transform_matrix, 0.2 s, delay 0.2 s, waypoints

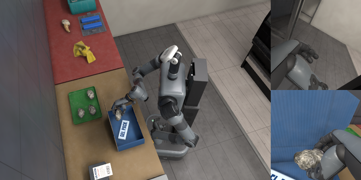R 407 181 930, 11 49 -86, 99 -6 10, 34, tips 16 18 123, 26 71 124, 6 66 124, -13 42 57. L 67 27 534, -60 -66 -46, -77 63 10, 65, tips 17 -6 124, 27 -87 125, 6 -87 124, -13 -40 67. Base. Camera 178 909 2343, 7 -55 -83, -99 -10 -2
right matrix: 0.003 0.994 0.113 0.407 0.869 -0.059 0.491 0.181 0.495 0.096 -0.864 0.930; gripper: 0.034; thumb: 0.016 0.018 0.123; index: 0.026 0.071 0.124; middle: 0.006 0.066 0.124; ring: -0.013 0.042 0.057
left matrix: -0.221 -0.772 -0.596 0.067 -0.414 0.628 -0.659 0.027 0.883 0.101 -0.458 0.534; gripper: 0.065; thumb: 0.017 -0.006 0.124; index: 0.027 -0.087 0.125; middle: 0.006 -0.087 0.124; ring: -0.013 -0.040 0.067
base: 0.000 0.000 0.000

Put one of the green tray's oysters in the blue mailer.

right matrix: 0.045 0.991 0.127 0.394 0.870 -0.101 0.483 0.228 0.491 0.089 -0.867 0.873; gripper: 0.019; thumb: 0.019 0.041 0.118; index: 0.025 0.059 0.122; middle: 0.006 0.056 0.120; ring: -0.013 0.041 0.058
left matrix: -0.220 -0.772 -0.597 0.067 -0.413 0.628 -0.659 0.026 0.884 0.101 -0.457 0.534; gripper: 0.066; thumb: 0.016 -0.005 0.124; index: 0.028 -0.088 0.125; middle: 0.006 -0.087 0.125; ring: -0.013 -0.040 0.066
